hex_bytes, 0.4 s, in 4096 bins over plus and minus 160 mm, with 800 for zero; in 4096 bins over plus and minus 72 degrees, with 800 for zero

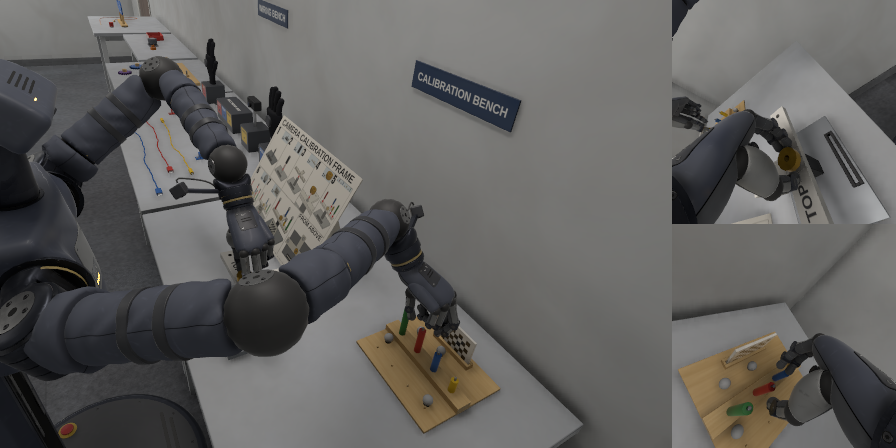R 215 576 553, 0 100 0, 86 0 -51, 40, tips 15 20 124, 24 75 126, 6 75 126, -10 40 66, -22 39 60. L -139 563 639, 0 100 0, -53 0 85, 36, tips 15 -21 124, 23 -72 125, 6 -72 126, -10 -41 64, -22 -39 59. Base. Camera 683, 4 55 83, 100 -8 0

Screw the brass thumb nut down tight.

8008008008008008009608008008008008008008008008008008008008008008008057F97F67F98043ECA0480080080080080080080080080080080D810800800800800800800
